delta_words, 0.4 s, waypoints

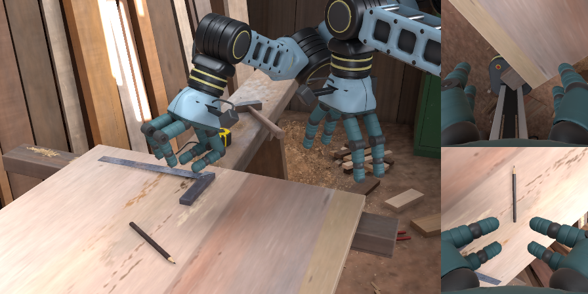R -72 396 769, -35 90 -27, -72 -44 -54, 33, tips 19 -25 110, 19 24 109, -19 25 110, -19 -25 110. L 193 370 772, 0 100 0, -44 0 90, 112, tips 19 66 131, 19 -66 131, -19 -66 131, -19 66 131. Camera 570, 0 42 91, 100 0 0

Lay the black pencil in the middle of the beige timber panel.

R right 4 up 6 away 3 tipaway 0t500500500i500500500m500500500r500500500 L right 0 tipaway 0
